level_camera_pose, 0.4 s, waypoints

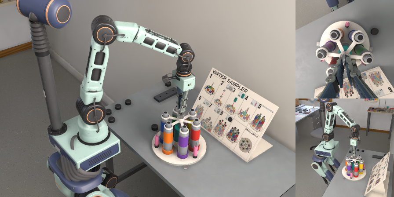R 152 1019 1316, 0 100 0, -49 0 87, 8. Base. Camera 1264, 0 59 81, 100 0 0
R538755579500600500451500587008 B500500500

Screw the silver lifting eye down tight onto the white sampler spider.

R538755579500600500456500590048
